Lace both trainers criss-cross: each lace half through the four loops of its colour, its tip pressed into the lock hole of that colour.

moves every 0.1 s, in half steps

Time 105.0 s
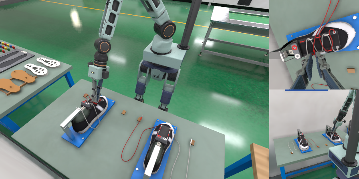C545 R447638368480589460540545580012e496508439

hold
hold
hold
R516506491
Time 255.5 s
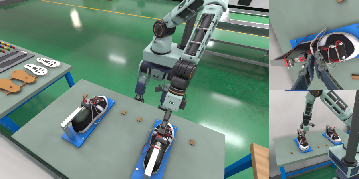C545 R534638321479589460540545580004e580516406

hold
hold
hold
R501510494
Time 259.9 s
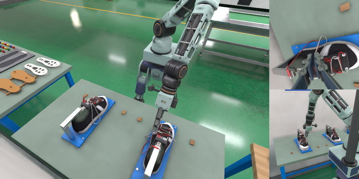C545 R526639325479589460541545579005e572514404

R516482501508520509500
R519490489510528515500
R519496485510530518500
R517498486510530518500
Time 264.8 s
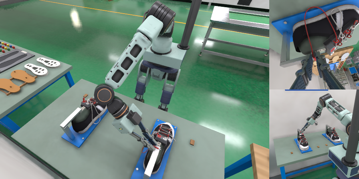C545 R518633302563571468545500589012e524542383

R500502500500500500488
R500502500
hold
hold
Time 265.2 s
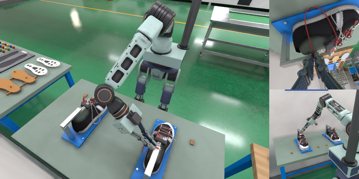C545 R518633302563571468545500589005e524542383

R500498500
R499488503502500506500
R498476508503502515500
R506474513507508531500e576440515
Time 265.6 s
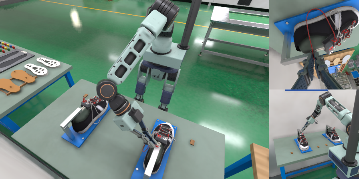C545 R518630303557576468546502589005e527538384

R515478519511512548500
R519478521517512559500
R519478524516514562500
R518482522516514562500
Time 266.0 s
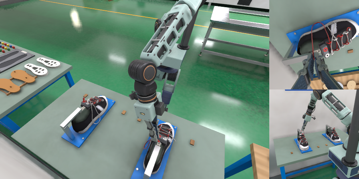C545 R521626308522593472551513585005e553523391

R519488521516514562500
R520494518514514563500e650534520
R521498517514514563500
R523502516514514563500
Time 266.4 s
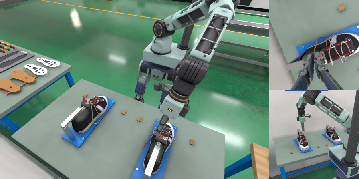C545 R526624313471594484551529581005e583529396

R524506517516516565500
R524510517514516563500
R523512516515514560500
R519510514513510550500
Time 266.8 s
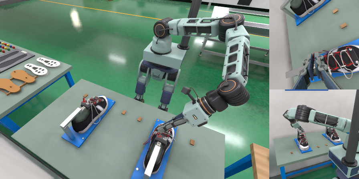C545 R531626316431572499543542580005e606554398

R514510510509508538500
R507506507505506521500
hold
hold
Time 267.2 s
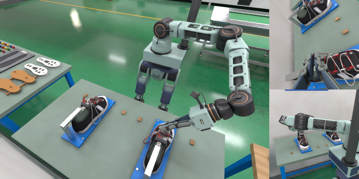C545 R533626317422562503540546580005e610566398

hold
hold
hold
hold
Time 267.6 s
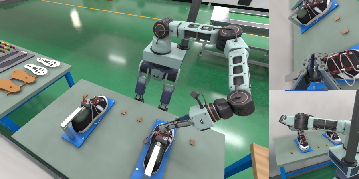C545 R533627317422563503540545580005e609566398

hold
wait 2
R502506496
R503510493
R500512493
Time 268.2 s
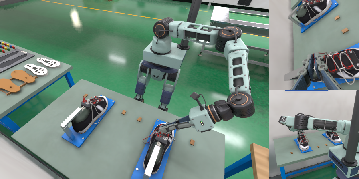C545 R533628316422563503540545580005e609567398

R497510495
R498508497
R498508497
hold
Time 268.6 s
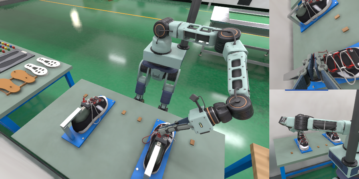C545 R533630316422563503540545580005e608568397

hold
hold
hold
hold
